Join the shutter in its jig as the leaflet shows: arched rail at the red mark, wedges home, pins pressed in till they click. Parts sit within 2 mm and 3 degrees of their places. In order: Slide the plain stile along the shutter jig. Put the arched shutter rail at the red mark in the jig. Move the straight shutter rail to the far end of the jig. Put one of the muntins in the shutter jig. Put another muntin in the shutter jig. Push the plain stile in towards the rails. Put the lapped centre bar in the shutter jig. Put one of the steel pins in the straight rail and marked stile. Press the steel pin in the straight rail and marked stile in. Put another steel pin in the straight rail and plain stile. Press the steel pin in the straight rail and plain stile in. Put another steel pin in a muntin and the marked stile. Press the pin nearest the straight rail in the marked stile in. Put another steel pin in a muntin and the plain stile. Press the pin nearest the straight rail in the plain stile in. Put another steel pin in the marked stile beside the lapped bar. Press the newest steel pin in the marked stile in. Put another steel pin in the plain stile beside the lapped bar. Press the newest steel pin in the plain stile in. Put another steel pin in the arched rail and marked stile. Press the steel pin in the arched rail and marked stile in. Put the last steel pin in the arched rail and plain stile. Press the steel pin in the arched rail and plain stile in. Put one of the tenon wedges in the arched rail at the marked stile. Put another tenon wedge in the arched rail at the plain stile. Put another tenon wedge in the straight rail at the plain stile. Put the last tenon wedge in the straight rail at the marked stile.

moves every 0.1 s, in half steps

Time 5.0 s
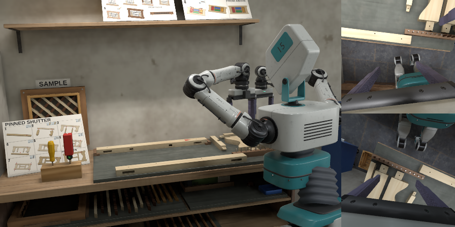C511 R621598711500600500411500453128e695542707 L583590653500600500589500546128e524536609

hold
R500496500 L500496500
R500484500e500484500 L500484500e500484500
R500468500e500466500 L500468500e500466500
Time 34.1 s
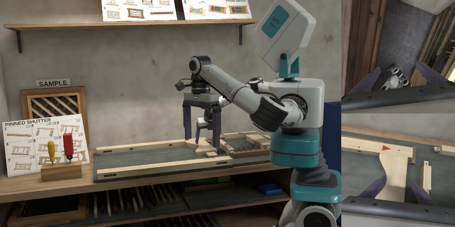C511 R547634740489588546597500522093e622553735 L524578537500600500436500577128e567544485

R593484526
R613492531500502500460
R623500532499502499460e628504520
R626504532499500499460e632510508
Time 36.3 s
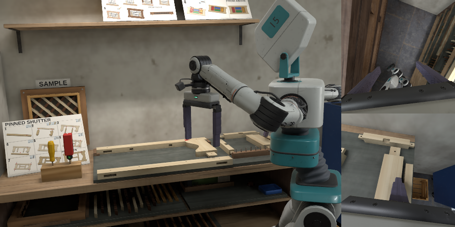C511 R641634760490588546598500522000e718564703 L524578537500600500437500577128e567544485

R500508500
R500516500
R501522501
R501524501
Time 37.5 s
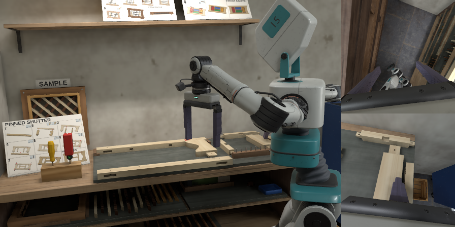C511 R640637760490587548598499521000e716564706 L524578537500600500437499577128e567544485

R473524494
R480524492
R487524493
R490524493493498502500
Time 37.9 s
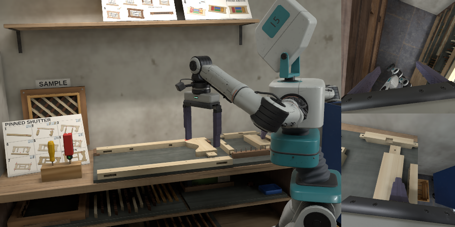C511 R636637760491587549598498521000e714565709 L524578537500600500437500577128e567544485

R491524495
hold
R493522496
R497512497499500501500
R500500500500500500500
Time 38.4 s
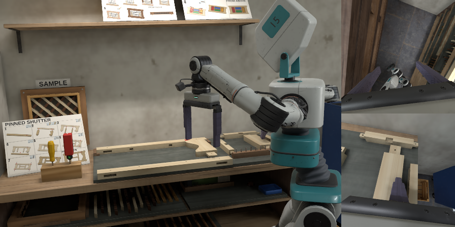C511 R636637760491587549598498521000e714565709 L524578537500600500436500577128e567544485

R500490500
R496482499499500501540
R481486494499500501540
R466494490497498503540
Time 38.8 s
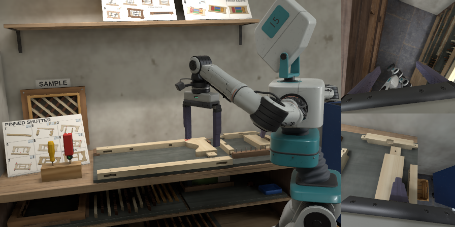C511 R635635759491587548598498521000e713564710 L524578537500600500436500577128e567544485

R467500491496498502540
R479502494497500500540
R489502498499500501540
R496502499500500500540e499508501
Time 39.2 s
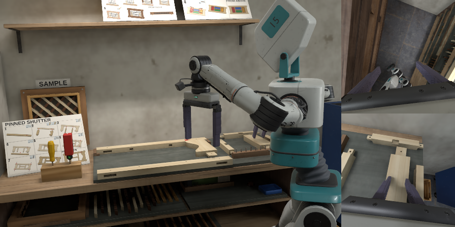C511 R630635758490588546598500522060e710564714 L524578537500600500436500577128e567544485

R500500500500500500540
R500500500500500500524
hold
hold
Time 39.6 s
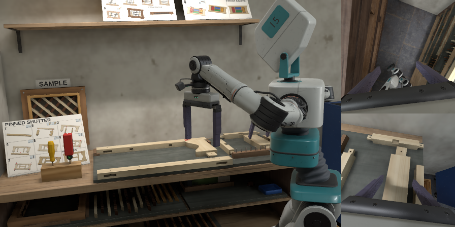C511 R629635758490588546598500522104e710565714 L524578537500600500436500577128e567544485

R499508504
R497518506
R497530503
R500538500
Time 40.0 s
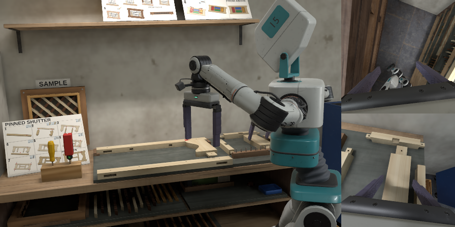C511 R629639759490588546598500522104e709565715 L524578537500600500436500577128e567544485

R500532500
R500520500
hold
R500502500
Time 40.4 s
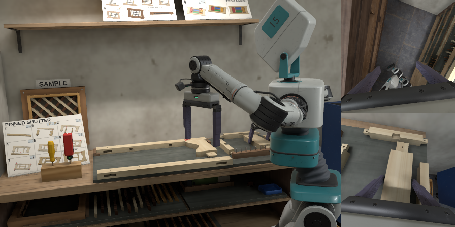C511 R629643759490588546598500522104e708564716 L524578537500600500437500577128e567544485

hold
R500500500500502500460
R500500500500502500460
R500500500500500500460
R500500500500498500460
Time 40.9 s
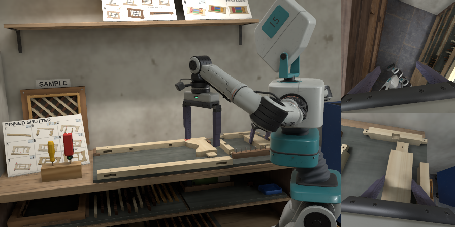C511 R629643759490588546598500521088e707564716 L524578537500600500436500577128e567544485

R500500500500500500490
R500500500500500500490
R500500500500500500490
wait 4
R500488500
R500472500
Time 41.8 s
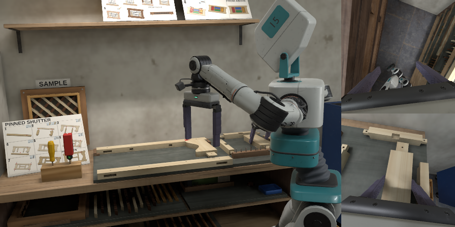C511 R629643759490588546598500521088e708564716 L524578537500600500436500577128e567544485

R493446499e507506493
R481426496e497506503
R453430495e466500534
R422446488500498500500
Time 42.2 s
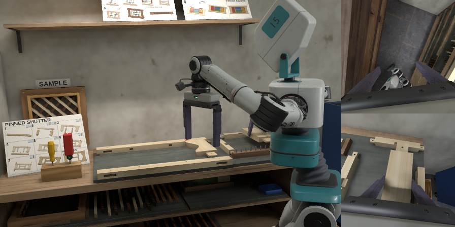C511 R625630758490588546598500521088e705565718 L524578537500600500436500577128e567544485

R397466473
R391482453501496501500
R391488435
R398490425
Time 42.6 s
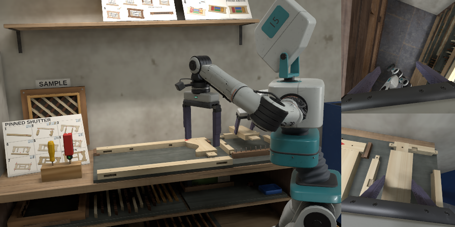C511 R601625748490588546597500523088e681558735 L524578537500600500436500577128e567544485

R409492427500496500500
R422492434
R438494443e410474512
R453494457
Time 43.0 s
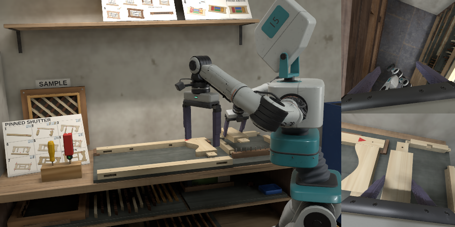C511 R584624734489588546597499524088e655552741 L524578537500600500436500577128e567544485

R469494471
R482496481499498501500
R493498490
R497498497
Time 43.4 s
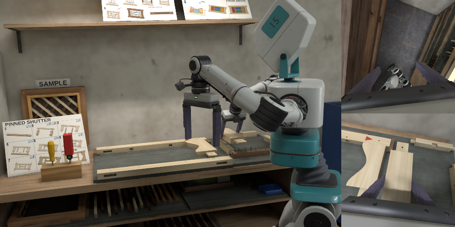C511 R580624729488588545597500525088e648551741 L524578537500600500437500577128e567544485

hold
hold
B500500501
B500500509
B500500523
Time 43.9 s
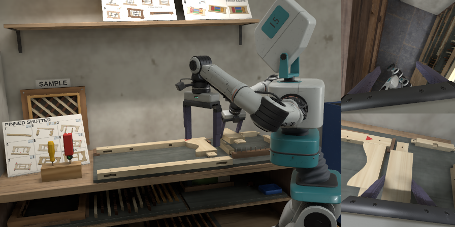C511 R578624729488589545597500526088e647551741 L525578536500600500436500577128e568544485

R500496497 B500500539
R497496497503500500500 L501500496 B500500552
R497496497 B500500561
B500500567
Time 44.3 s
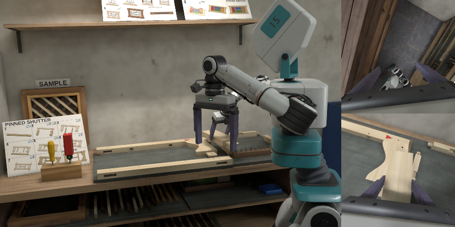C511 R560624718481588543592500540088e625551740 L536578519500600500425500566128e587544475

B500500568
B500500565
B500500558
B500500547
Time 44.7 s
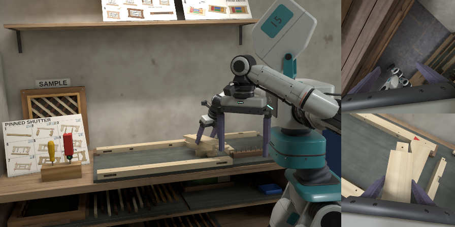C511 R538624700473588539582500557088e598551734 L555578500500600500413500550128e613545467

B500500532
B500500516
R503498503 L499500503 B503500504
B510500500
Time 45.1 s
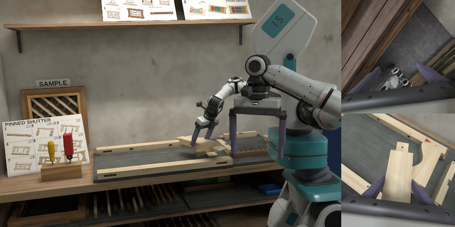C511 R533623693471588537578500562088e590551732 L561578495499600500410499544128e621544466

B519500499
B529500500
L497502499 B538500500
B545500500
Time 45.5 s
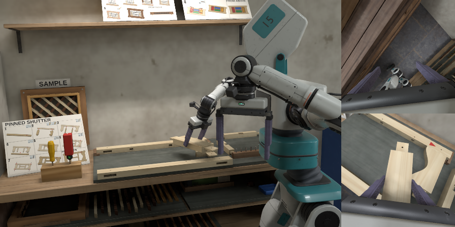C511 R521623693470588537578500562088e579551732 L549578495500600500411500545128e609544465

B552500500
B558500500
B562500500
B565500500
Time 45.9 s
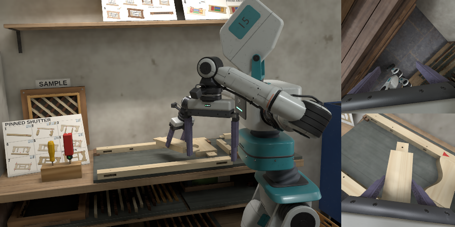C511 R496624692471588537578500562088e554551731 L524578494500600500411500545128e584544465

B567500500
B567500500
B566500500
B564500500
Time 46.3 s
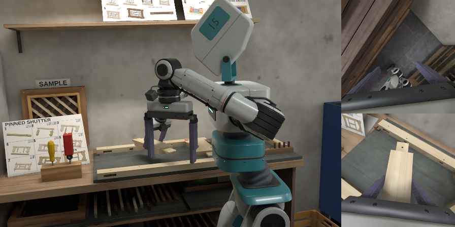C511 R466624691471588537578500562088e524551730 L494578493500600500411500545128e554544464

B560500500
B555500500
B549500500
B541500499
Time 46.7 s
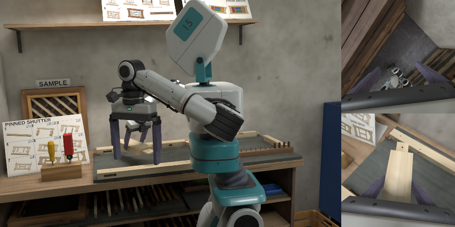C511 R441624691471588537578500562088e499551729 L469578493500600500411500545128e530544463

B533500499
B524500500
R502496499 B515500501
B506500499
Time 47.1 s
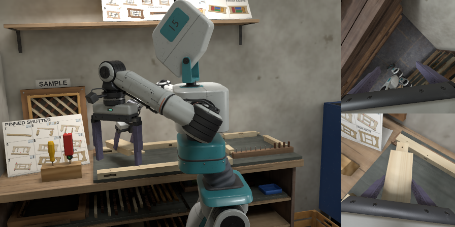C511 R430624690471588537578500562088e488551729 L457578492500600500411500545128e518544463

B501500492
B499500479
L498500501 B500500464
R501498502 B501500451
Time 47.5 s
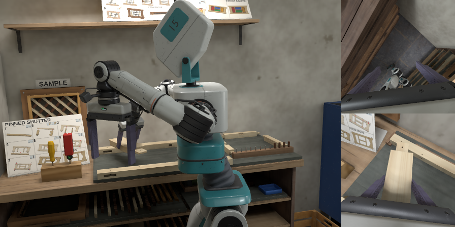C511 R436624697473588539582500557088e496551731 L451578497500600500413500550128e510544464

B501500441
B500500434
R503496501 L501500502 B500500430
B500500429
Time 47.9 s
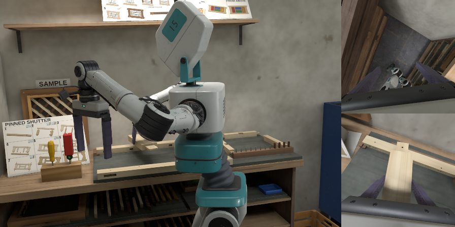C511 R457624715481588543592500540088e523551737 L432578516500600500425500566128e483544472

R500498500 B500500432
B500500438
B500500447
B500500458
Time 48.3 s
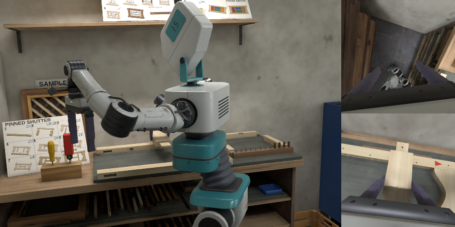C511 R481624728490588546598500522088e550551737 L418578538500600500439500579128e460544485

L500500497 B500500472
R498496499 B500500486
R497496498 L501500496
hold
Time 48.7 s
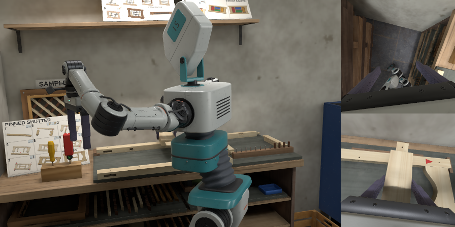C511 R487624731492588547599500516088e557551736 L415578544500600500443500583128e454544489

hold
hold
R489498494
R475500486
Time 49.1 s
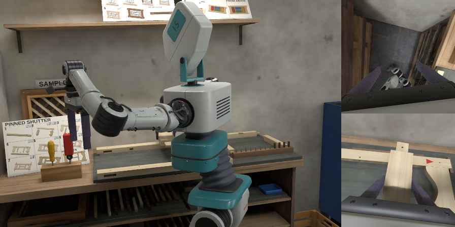C511 R486624730492588547599500517088e555551736 L415578544500600500443500582128e454544489

R454502474
R433506466500498500500
R410508456500496500500
R395510449e378496471
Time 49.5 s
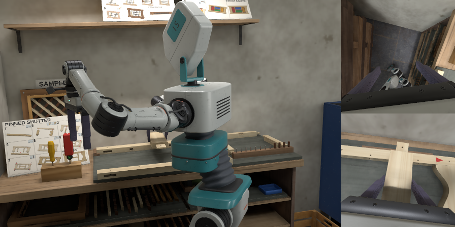C511 R472625723493588547598499517088e537550735 L415578544500600500443500582128e454544489

R387510443e377498460
R386510442500496503500e384506451
R387510443e396510445
R387510443500496503500e403508435
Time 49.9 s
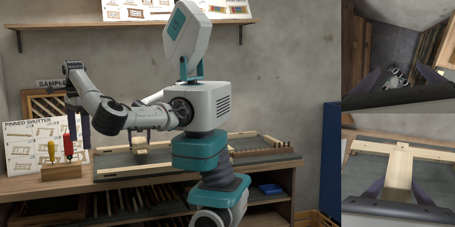C511 R447628711492588546598499519088e511551724 L415578544500600500443500582128e454544489

R386510445
R388506446500496503500
R400506450
R412506457500496503500
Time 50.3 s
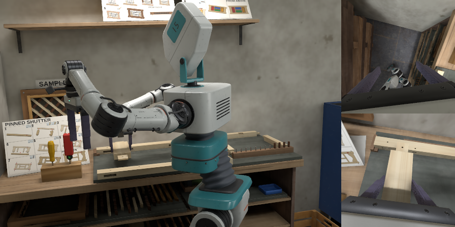C511 R423631699491588546598499520088e492555706 L415578544500600500443500582128e454545489

R427506466
R443502476
R463500486502498501500
R478498493
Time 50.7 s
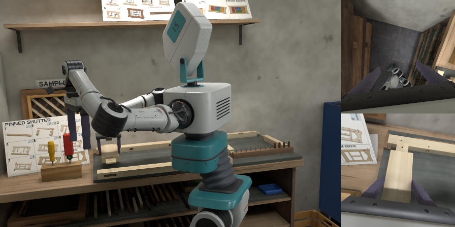C511 R411633692491588546598499522088e483558693 L415578544500600500443500582128e454545489

hold
R497496500
hold
hold
hold
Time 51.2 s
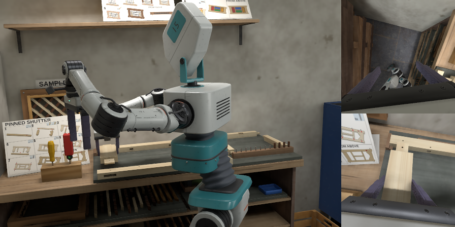C511 R409633692490588546598500522088e483558692 L415578544500600500443500582128e454545489

R498502506
R497508510
R499522507
R501532506
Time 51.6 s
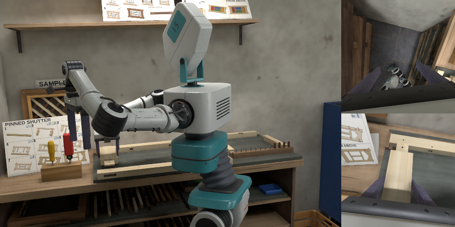C511 R409637694490588546598500522088e483560692 L415578544500600500443500582128e454545489

R502536501
R500532500
R498522499
R500512500
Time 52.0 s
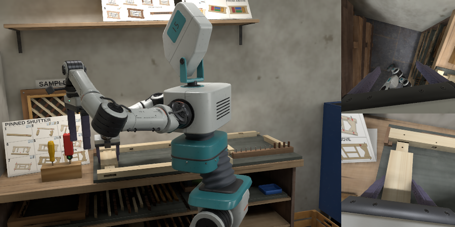C511 R409643694490588546598500522088e483564691 L415578544500600500443500582128e454545489

R501504498
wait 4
R502500501
R501500506
R500500510
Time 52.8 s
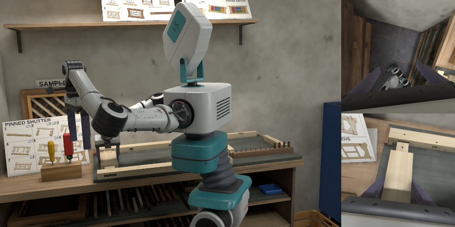C511 R409643694490588546598500522088e483564691 L415578544500600500443500582128e454545489

R497500513
R497500513
R499500512
R499500512
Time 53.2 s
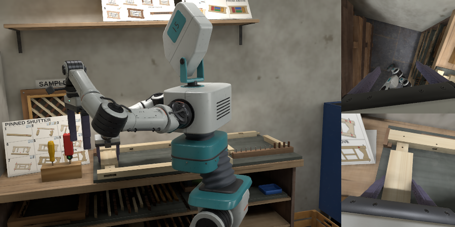C511 R408643697490588546598500522088e483564692 L415578544500600500443500582128e454545489

R499500512
R497500513
R497500513
R497500510
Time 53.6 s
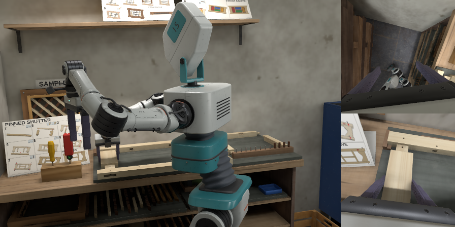C511 R408643699490588546598500522088e483565692 L415578544500600500443500582128e454545489

R497500510
R497500510
R499500512
R497500513
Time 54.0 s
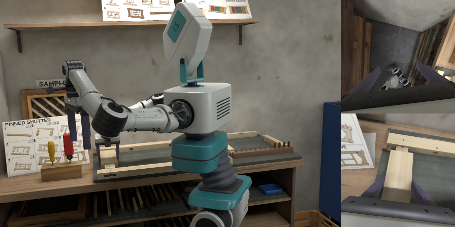C511 R407643702490588546598500522088e483565692 L415578544500600500443500582128e454545489

R499500512
R497500510
R499500512
R499500512
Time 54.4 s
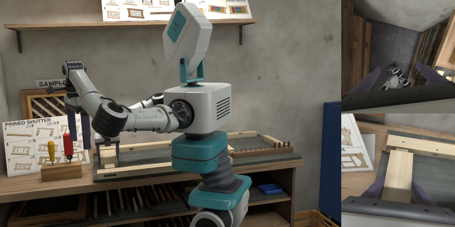C511 R407643704490588546598500522088e484565693 L415578544500600500443500582128e454545489

R497500513
R497500513
R497500510
R497500510
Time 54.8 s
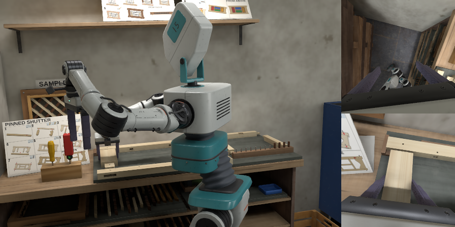C511 R406643707490588546598500522088e484565693 L415578544500600500443500582128e454545489

R499500512
R499500512
R499500512
R499500512
